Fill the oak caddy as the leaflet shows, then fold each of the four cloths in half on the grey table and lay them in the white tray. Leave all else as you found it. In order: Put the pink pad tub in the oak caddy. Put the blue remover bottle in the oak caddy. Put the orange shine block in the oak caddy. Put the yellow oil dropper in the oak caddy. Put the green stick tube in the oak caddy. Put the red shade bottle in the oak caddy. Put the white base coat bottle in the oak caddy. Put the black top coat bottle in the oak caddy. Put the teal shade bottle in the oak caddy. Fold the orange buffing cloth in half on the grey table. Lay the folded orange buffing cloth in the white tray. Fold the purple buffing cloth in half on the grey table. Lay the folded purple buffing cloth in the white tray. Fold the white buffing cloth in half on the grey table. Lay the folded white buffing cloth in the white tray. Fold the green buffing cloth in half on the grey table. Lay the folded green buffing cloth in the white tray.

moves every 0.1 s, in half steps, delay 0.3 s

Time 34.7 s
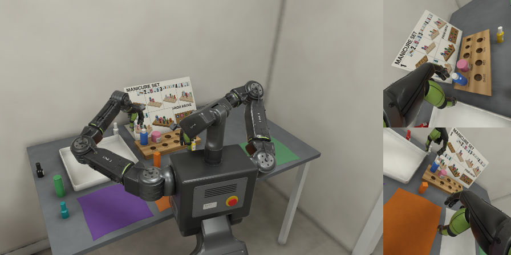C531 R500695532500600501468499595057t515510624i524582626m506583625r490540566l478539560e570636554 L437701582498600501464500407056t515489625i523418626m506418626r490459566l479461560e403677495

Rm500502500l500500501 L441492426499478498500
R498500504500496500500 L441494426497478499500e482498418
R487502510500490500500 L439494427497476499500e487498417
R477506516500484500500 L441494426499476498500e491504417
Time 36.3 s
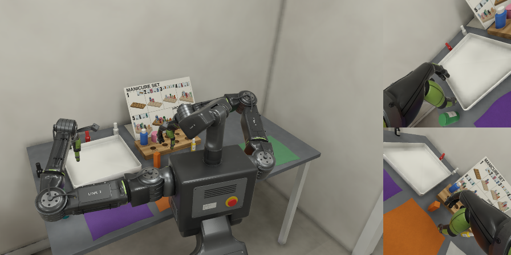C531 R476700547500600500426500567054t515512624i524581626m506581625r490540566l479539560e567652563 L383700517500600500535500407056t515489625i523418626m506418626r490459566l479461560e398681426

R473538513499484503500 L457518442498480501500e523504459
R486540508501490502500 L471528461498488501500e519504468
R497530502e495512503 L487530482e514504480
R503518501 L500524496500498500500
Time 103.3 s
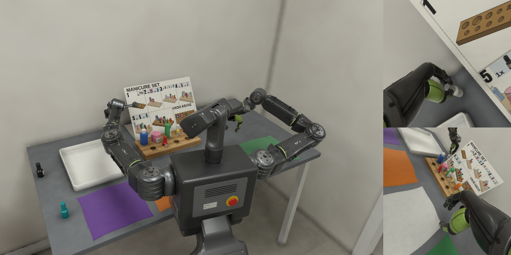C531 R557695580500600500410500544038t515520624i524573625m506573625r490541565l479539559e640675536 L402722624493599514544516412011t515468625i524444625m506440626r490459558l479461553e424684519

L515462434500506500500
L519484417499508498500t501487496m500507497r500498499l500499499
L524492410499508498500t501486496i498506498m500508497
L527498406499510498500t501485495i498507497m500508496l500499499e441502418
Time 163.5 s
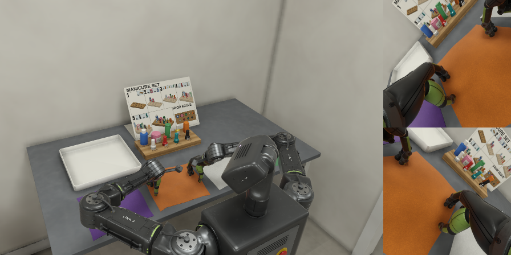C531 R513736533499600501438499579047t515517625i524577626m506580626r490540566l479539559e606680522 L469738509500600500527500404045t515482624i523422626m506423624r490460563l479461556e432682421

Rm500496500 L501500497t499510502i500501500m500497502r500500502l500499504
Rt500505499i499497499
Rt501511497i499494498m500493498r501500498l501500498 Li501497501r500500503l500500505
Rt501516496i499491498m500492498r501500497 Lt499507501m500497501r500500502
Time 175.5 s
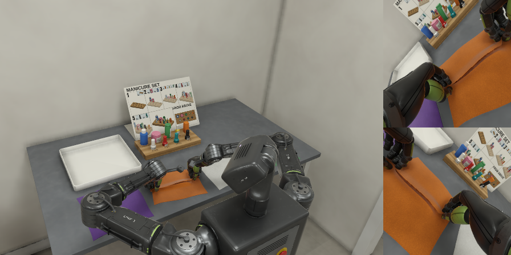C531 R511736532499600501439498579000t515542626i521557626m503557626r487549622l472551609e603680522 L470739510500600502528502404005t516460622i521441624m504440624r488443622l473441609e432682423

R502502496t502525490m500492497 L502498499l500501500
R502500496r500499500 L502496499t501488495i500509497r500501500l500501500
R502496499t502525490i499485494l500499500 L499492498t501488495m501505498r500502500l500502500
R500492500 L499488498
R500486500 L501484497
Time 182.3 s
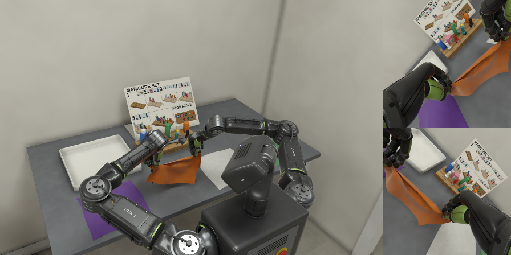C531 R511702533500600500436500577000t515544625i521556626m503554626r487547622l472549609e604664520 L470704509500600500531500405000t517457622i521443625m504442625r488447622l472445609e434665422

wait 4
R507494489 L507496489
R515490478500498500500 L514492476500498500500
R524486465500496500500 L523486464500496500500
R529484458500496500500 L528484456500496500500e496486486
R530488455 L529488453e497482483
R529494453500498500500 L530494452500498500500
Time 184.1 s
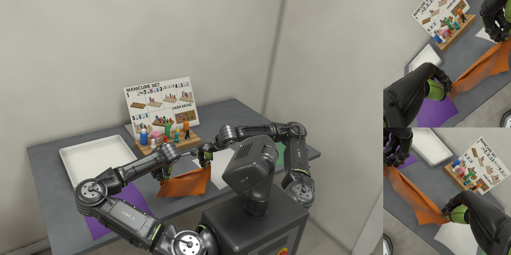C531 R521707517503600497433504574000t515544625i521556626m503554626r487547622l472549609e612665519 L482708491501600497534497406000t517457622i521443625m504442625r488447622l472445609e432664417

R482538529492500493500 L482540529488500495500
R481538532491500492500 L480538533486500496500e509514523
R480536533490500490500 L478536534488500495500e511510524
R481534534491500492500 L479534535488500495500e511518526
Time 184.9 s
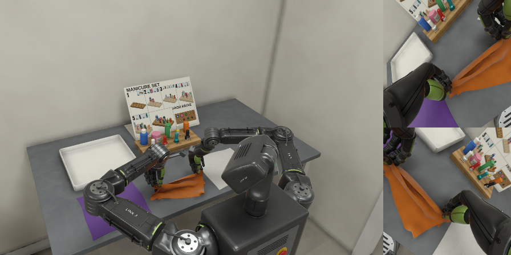C531 R514724528514598484435522573000t515544625i521556626m503554626r487547622l472549609e601673522 L475726502507598481534479408000t517457622i521443625m504442625r488447622l472445609e435672426

R476516542495500496500 L473516541494500497500
R476518542495500496500e457506497 L473518541495500499500
R475514537498500497500 L475514537496500500500
R480512533498500497500 L480512533497500499500
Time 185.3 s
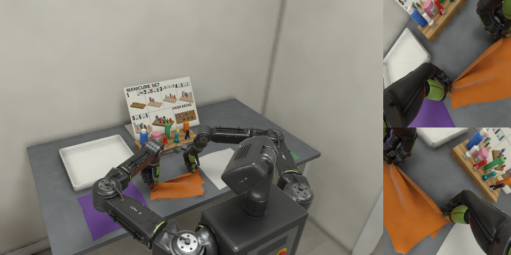C531 R509729537519596478436529571000t515544625i521556626m503554626r487547622l472549609e593676522 L470731511510596473533471410000t517457622i521443625m504442625r488447622l472445609e439676432

R488510523 L484510525497500499500
R493504516499500498500 L490506515
R497502506 L496500505
L498498501
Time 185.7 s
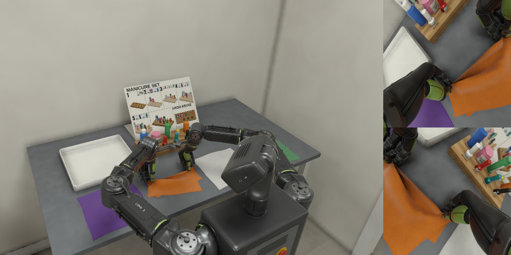C531 R504734546523594475437534570000t515544625i521556626m503555626r487547622l472549609e584678521 L464735520512594468532466411000t517457622i521443625m504442625r488447622l472445609e444678439

R500498500
L499498498500500500500
hold
hold
L501498497
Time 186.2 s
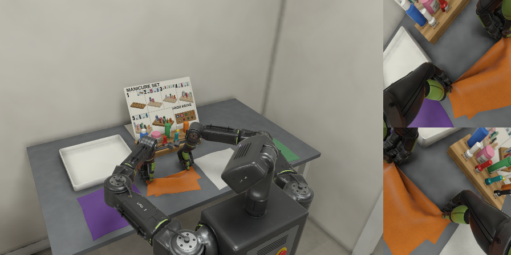C531 R503734548523594474437535570000t515544625i521556626m503555626r487547622l472549609e581679521 L463736522512594468532466412000t517457622i521443625m504443625r488447622l472445609e446679441

hold
R503496498501500502500t502522491i499487495m501494497r500501500l500501500 L501496497503500501500t500488496i500509497m500504499r500499500
R503494498505500504500t501508497i500496498m501502499r499509501l499507501 L500494496505500501500t499498499i500501499m500498500r499493500l499494501
R503492498507500505500t500488499i500509499m501513499r500516501l499518501 L498492497508500502500t498512501i500492500m500491500r500490500l499488501
R504492500509500508500t500478499i500515499m500516499r500518500l500525500 L498492497512500505500t498519502i500487500m500488500r500485500l500485500
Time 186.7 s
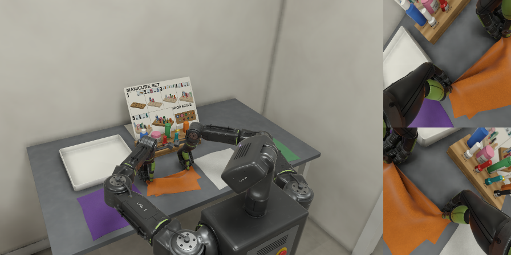C531 R503734548523594475437534570000t515544625i521556626m503555626r487547622l472549609e581679521 L463736522512594468532466412000t517457622i521443625m504443625r488447622l472445609e446679441

R503490498510500510500t500475499i499517499m500514500r501518500l502518499 L500490496512500505500t499519502i500487501m500490501r500491499
R505488497510500510500t500485500i500509500r500511499 L500490496512500505500t500510501i500493500r500492500l501493499
R504486495509500508500t500495500 L501488495515500505500i500498500r500496500
R505484497509500508500 L500486493515500505500
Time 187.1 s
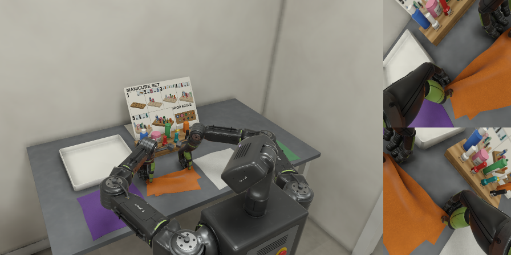C531 R503733548518596480436527571023t515530625i521567625m504568625r487565622l471570610e585679521 L462735522509596475533473409022t515471624i521434625m504433625r488434622l472432610e443679439

R505484493509502508500t500501500 L500484493512500505500
R507484484509506508500 L501486490508504502500
R511484475508510507500 L503486489505506501500
R514482464508514507500e521486500 L501484486508510502500
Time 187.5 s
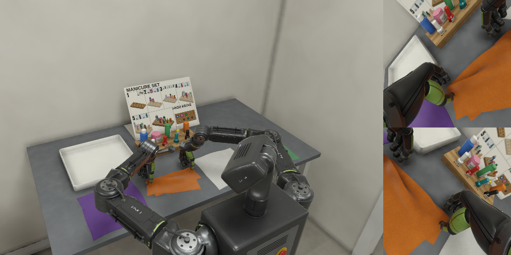C531 R504731548512598487434518573037t515520624i521573625m504572625r487573622l473575609e590678522 L462733521506599485534484407032t515477624i521429625m504430625r487429622l472427609e440678434

R516482456508516507500e522482499 L502484483508512502500
R518486455508516507500 L501488478508512502500
R517492453507516505500 L503490477508514502500
R517496453504516502500 L504494475508514502500e483500471
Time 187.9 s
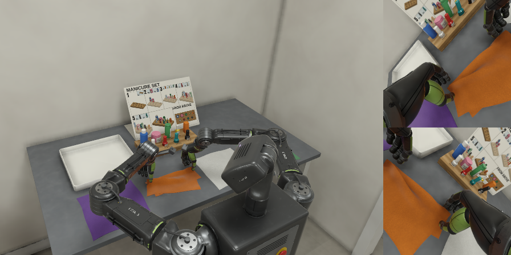C531 R506727542505600493440509579036t515521624i521573625m504572625r487573622l473575609e595676522 L462730519503599490528490405032t515477624i521429625m504430625r487429622l472427609e437677430

R517500453503514501500 L505496472507514500500e483496466
R517504453503514501500 L505500472505514501500
R515504454503514501500 L503502473505514501500
R514502460503512501500 L505502476504512500500
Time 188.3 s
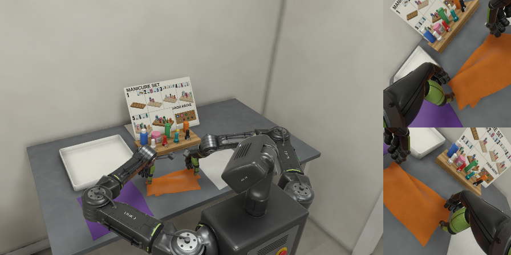C531 R509726533501600497450503586036t515521624i521573625m504572625r487573622l473575609e599674522 L463729515501600496519496402032t515477624i521429625m504430625r487429622l472427609e433677424

R511502466503510501500e491496501 L502502480502508499500
R508502474e493492500 L503502485502506499500
R506502483500504500500 L503500489501504502500
hold
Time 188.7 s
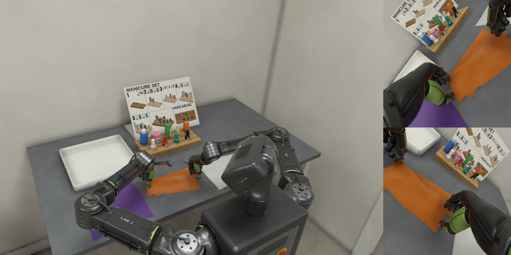C531 R512727525500600499457501590036t515521624i521573625m504572625r487573622l473575609e598674522 L463729510500600500510500401032t515477624i521429625m504430625r487429622l472427609e430678417

R502498496 L502496499500500500500
L500498500
hold
R500502500500504500500 L501504497503500501500
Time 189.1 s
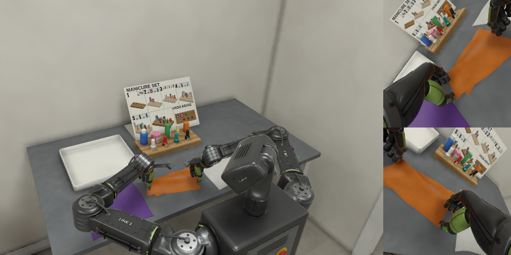C531 R513728521500600500461500592036t515521624i521573625m504572625r487573622l473575609e597673522 L463730508500600500507500400032t515477624i521429625m504430625r487429622l472427609e429678415

R500518504502510499500 L500518500505500501500
R500530504502512499500 L500530500507500500500
R499528503500508500500 L500530500
R500522500 L502524499
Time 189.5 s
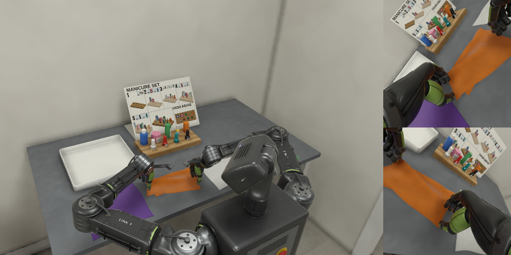C531 R513728521500600500462500592036t515521624i521573625m504572625r487573622l473575609e597673522 L463730508500600501507501400032t515477624i521429625m504430625r487429622l472427609e429678415

R502516499 L502516499
R502508499 L502510499
R502504499 L502504499
L502502499
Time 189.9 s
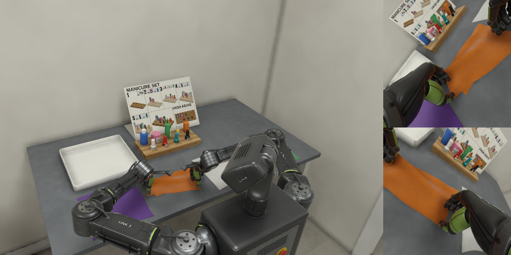C531 R513735522500600500467500595036t515521624i521573625m504572625r487573622l473575609e594676522 L463737508500600504507504400032t515477624i521429625m504430625r487429622l472427609e429682414

hold
hold
Rt500504500i500497500m500497500r500496500l500497500 Lt500496500i500503500m500504500r500504500l500504500
Rt500505500i500495500m500495500r500495500l500496500 Lt500494500i500505500m500505500r500505500l500505500
Rt500505500r500495500l500496500 L502500499m500506500r500505500l500505500
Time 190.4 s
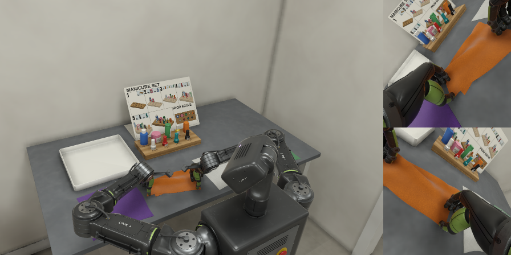C531 R513736522500600500467500595036t515521624i521573625m504572625r487573622l473575609e594677522 L463738508500600504507504400032t515477624i521429625m504430625r487429622l472427609e429683414

Rt500505500i500495500m500495500r500495500l500495500 Lt500494500i500505500m500506500r500505500l500505500
Ri500495500m500495500r500495500l500495500 Lt500495500i500505500m500506500r500505500l500505500
Rt499504500i500495500m500495500r500495500l500495500 Lt500494500i500505500m500506500r500506500l500505500
Rt499504500i500495500m500495500r500495500l500495500 Lt500493499i500505500m500506500r500506500l500505500
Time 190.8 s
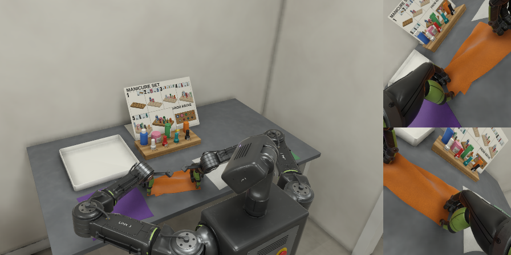C531 R513736522500600500467500595027t516526624i521568625m504568625r487568622l473571609e594677522 L463738508500600504507504400024t515473625i521434625m504436626r488434622l472432609e429683414

Rt500504500i500495500m500495500r500495500l500495500 Lt500492499i500505500m500506500r500506500l500505500
Rt500505500i500494500m500495500r500495500l500495500 Lt501492499i500505500m500506499r500506500l501505500
Rt500505500i500494500m500495500r500495500l500494500 Li500505500m500506500r500506500l501505500
Rt500505500i500493500m500495500r500494500l500494500 Lt500494500i500506500m500506500r500506500l500505500
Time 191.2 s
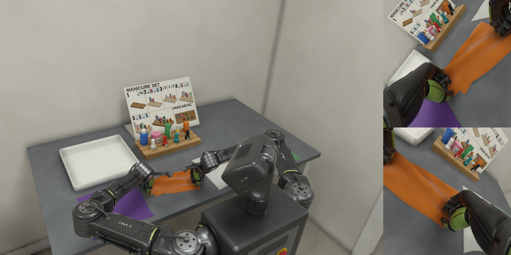C531 R513736522500600500467500595016t515531625i521563626m504562625r487561622l472564609e594677522 L463738508500600504507504400013t514469625i521440625m504443626r487442622l472439609e429683414

Rt500505500i500492499m500495500r500494500l500494500 Lt500494500i500506500m500505500r500506500l500505500
Rt500506500i500492499m500495500r500494500l500494500 Lt500494500i500507499r500505499l500505500
Rt500506500i499492499m500494500r500494500l500494500 Lt500493500i500508498l500505500
Rt500508499i499493498m500494499l500495500 Lt500492499m500501500
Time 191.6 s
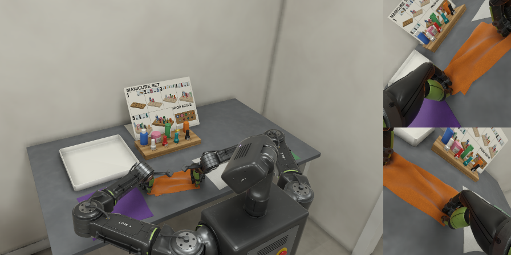C531 R513736522500600500467500595005t515536625i522557626m504555626r487554622l472557609e594677522 L463738508500600504507504400000t515463625i521445626m504451626r487449622l472445609e429683414

Rt500506499i499496499m500498499 Lt500492499i500502500
Rt501511497i499494498m500498499 Lt501491497i499504499m500503499
Rt501515495i499492497m500497498 Lt501487495i499506497m501504498
Rt501516495i499490497 Lt501484495i499508497
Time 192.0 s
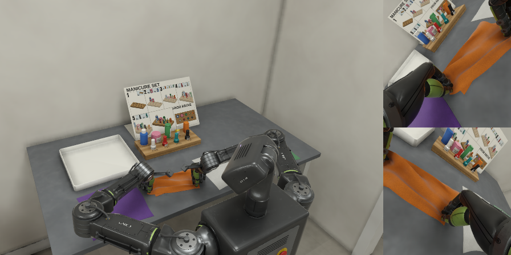C531 R513736522500600500467500594000t515537626i521552626m504550626r487548622l472550610e594677522 L463738508500600504507504400000t515461626i522451625m504452626r487453621l472451609e429683414

hold
Rm501496498
hold
hold
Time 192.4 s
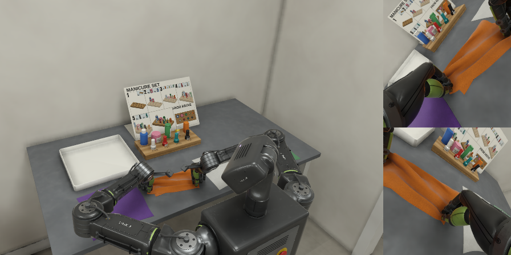C531 R513736522500600500467500594000t515539626i521552626m503551626r487547622l472549610e594677522 L463738508500600504507504400000t514458625i522451625m504453626r487453621l472451609e429683414

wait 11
L501500495
L506500490500496500500
L509500483500494500500
L511500480500492500500
L513500479498492501500
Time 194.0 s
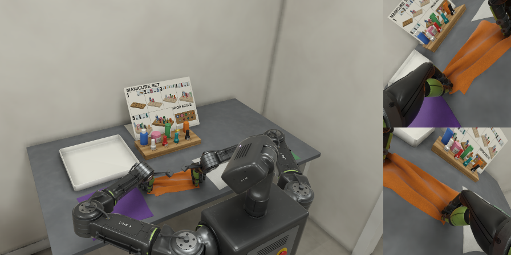C531 R513736522500600500467500594000t515539626i521552626m504550626r487547622l472549610e594677522 L463738508500600504507504400000t514458625i522451625m504453626r487453621l472451609e429683414

L513500479497492499500
L513500479497492499500
L512500477497492499500
L513500479497492499500
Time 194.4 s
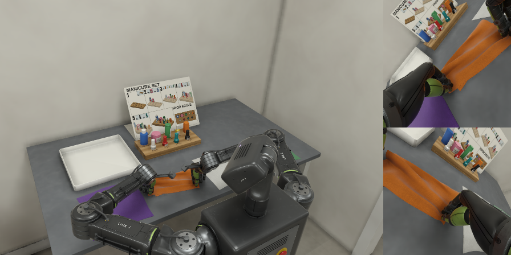C531 R513736522500600500467500594000t515539626i521552626m504550626r487547622l472549610e594677522 L465738504499600504513504401000t514457625i522451625m504453626r487453621l472451609e428684413

L513500479499490498500
L513500479500490500500
L512500477498492501500
L511500480497494499500
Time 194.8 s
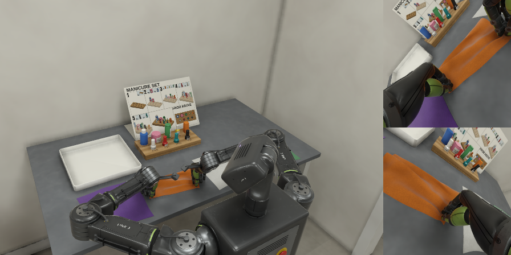C531 R513736522500600500467500594000t515539626i521552626m504550626r487547622l472549610e594677522 L467738500500600502519502402000t514457625i522451625m504453626r487453621l472451609e428684412

L511500482497494499500
L508500486
L506500490498496501500e499494503
Le501494502
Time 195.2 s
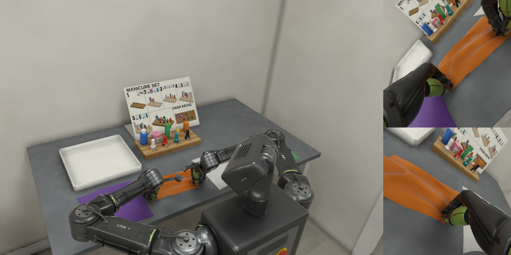C531 R513736522500600500467500594000t515539626i521552626m504550626r487547622l472549610e594677522 L470738496500600502525502403000t514457625i522451625m504453626r487453621l472451609e427684411

L503500498
hold
hold
L503496498
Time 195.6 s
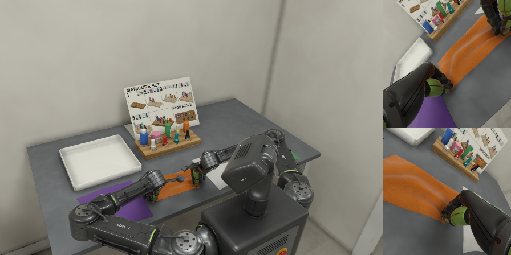C531 R513736522500600500467500594000t515539626i521552626m504550626r487547622l472549610e594677522 L471738494499600501528501404000t514457625i522451625m504453626r487453621l472451609e428683411

L503492498
L502490499
hold
hold
hold
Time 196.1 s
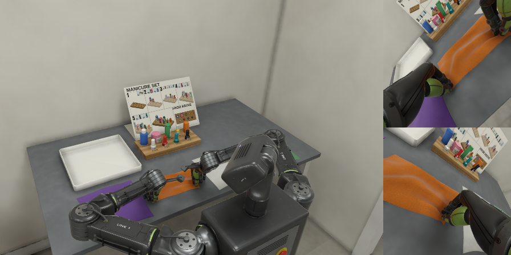C531 R513736522500600500467500594000t515539626i521552626m504550626r487547622l472549610e594677522 L471738493500600500528500404000t514457625i522451625m504453626r487453621l472451609e428683411

Lt501499499i499499500m500497499r500496500l500496500
hold
Lm500497500
L501498502
Lt501495498m499500500
Li500499500m500501500
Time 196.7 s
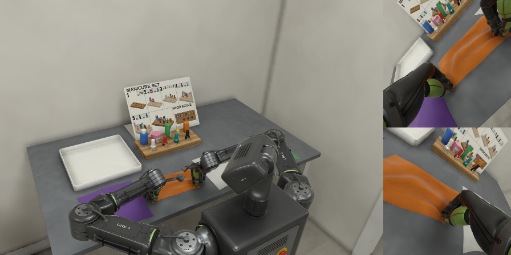C531 R513736522500600500467500594000t515539626i521552626m504550626r487547622l472549610e594677522 L471737493500600500528501404000t514459625i521451625m504451625r487450621l472448609e428683411

hold
hold
L502492499t502498499i501496501m500497500r500497501l500497501
L502486499t501511501i501485503m500487502r499486502l498488502
L500486500t501525500i502473502m500476502r500476501l500479501
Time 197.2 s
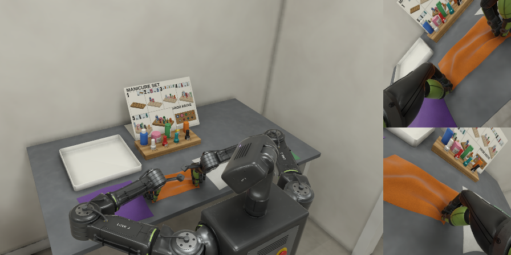C531 R513736522500600500467500594000t515539626i521552626m504550626r487547622l472549610e594677522 L471737494500600500528501404000t513460625i521452625m504450625r487449621l472447609e428683411

L498492504500498500500t501527499i500466501m500476500r500475500l500475499
L494494510i499479498m500485498l501484499
L494494513500496500500i499490497m500489498r500491499l501489498
L493494511500496500500
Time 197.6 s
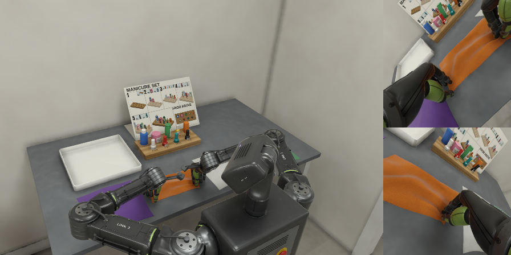C531 R513736522500600500467500594000t515539626i521552626m504550626r487547622l472549610e594677522 L470735494500600500528501404028t514476626i522434628m504432627r487431623l471431611e428682411

L493494511500496500500m500496500
L494496513
L494500513500498500500
L493504511
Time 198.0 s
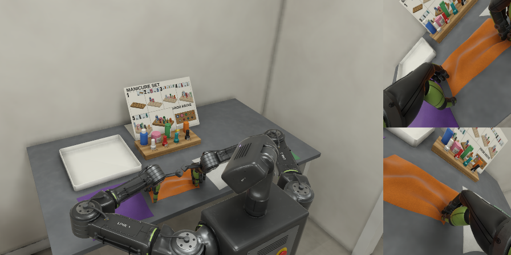C531 R513736522500600500467500594000t515539626i521552626m504550626r487547622l472549610e594677522 L469735497500600500530500405056t515489624i521418625m504418625r487418622l472416609e428681412

L493508508500498500500
L496510505
L499508503
L500506500
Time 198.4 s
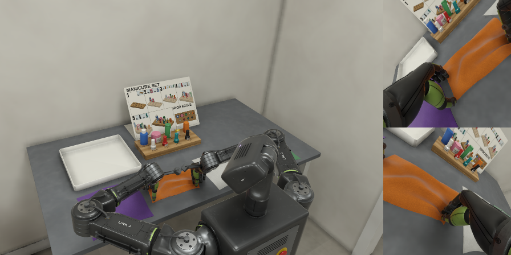C531 R513736522500600500467500594000t515539626i521552626m504550626r487547622l472549610e594677522 L467735499500600500532500405056t515489624i521418625m504418625r487418622l472416609e429682414

L502506499
L502504499
L502504499
hold
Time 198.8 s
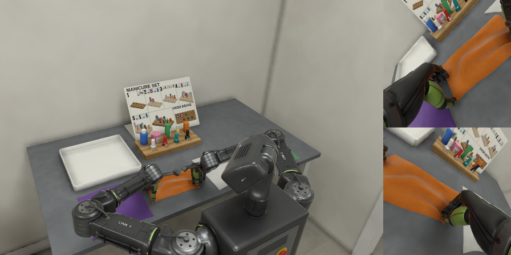C531 R513736522500600500467500594000t515539626i521552626m504550626r487547622l472549610e594677522 L466737500500600500532500405056t515489624i521418625m504418625r487418622l472416609e429683414

L502500499
hold
hold
L502500499503500501500t500494500i500505500m500505500r501505500l500507500
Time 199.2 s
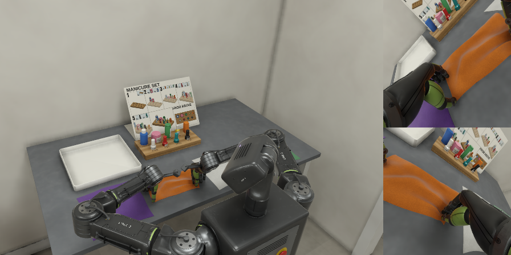C531 R513736522500600500467500594000t515539626i521552626m504550626r487547622l472549610e594677522 L466738500500600500532500405056t515489624i521418625m504418625r487418622l472416609e429684414

L503500501
L502498499503500501500i500505500m500505500r500505500l500507500
Lt501494500i500505500m500505500r500505500l500507500
Lm500505500r500505500l500506500
Lt501500500i500504500m500505500r500505500l500506500
Li500504500m500505500r500505500l501506500
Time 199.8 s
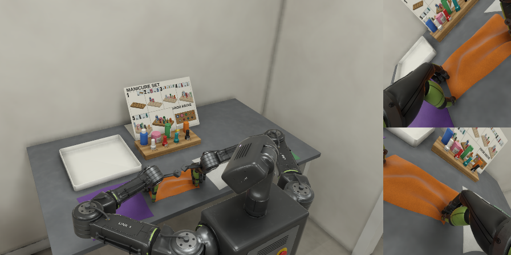C531 R513736522500600500467500594000t515539626i521552626m504550626r487547622l472549610e594677522 L467738500500600502532501405049t514487624i521423625m504422625r488422622l472423609e429684414

Li500504500m500505500r500505500l501505500
Li500504500m500505500r500505500l500505500
Li500503500m500505500r500505500l500504500
Li500504500m500505500r500505500l500504500
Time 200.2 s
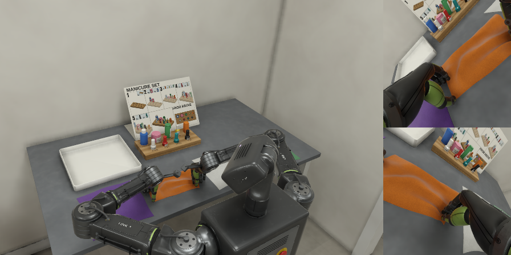C531 R513736522500600500467500594000t515539626i521552626m504550626r487547622l472549610e594677522 L467738500500600502532502405043t515485624i521427625m504428625r488428622l472430609e429684414

Lm500505500r500505500l500504500
Li500504500m500505500r500505500l500504500
Li500504500m500505500r500506500l500504500
Lm500505500r500506500l500504500
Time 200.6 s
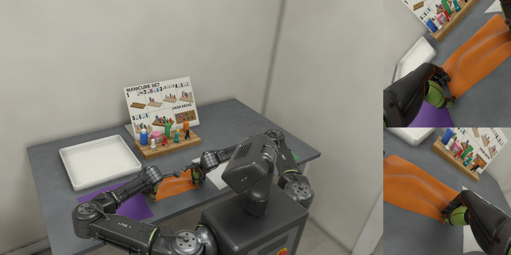C531 R513736522500600500467500594000t515539626i521552626m504550626r487547622l472549610e594677522 L466738500500600502532502405037t515486624i521432625m504435625r488435622l472436609e429684414

Li500504500m500505500r500506500l500504500
Lm500505500r500506500l500504500
Li500504501m500505500r500506500l500505500
Li500504501m500505500r500506500l500505500
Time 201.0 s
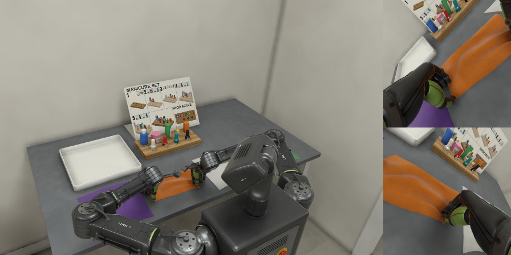C531 R513736522500600500467500594000t515539626i521552626m504550626r487547622l472549610e594677522 L466738500500600502532502405031t515486624i521437625m504441625r488442622l472442609e429684414

Li500505500m500505500r500505500l501505500
Li500508499m500505499l501504500
Li500508499m500504500
Li500507499
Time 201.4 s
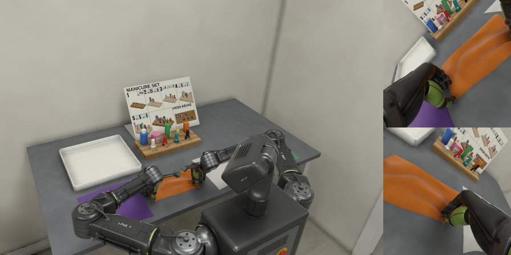C531 R513736522500600500467500594000t515539626i521552626m504550626r487547622l472549610e594677522 L466738500500600502532502405027t515486624i521441626m504448626r488450622l472447609e429684414

Li500507498
Lt500491500i500503499m500501499
Lt500486500i499503499m500502499
Lt501482498i499504498m500503498
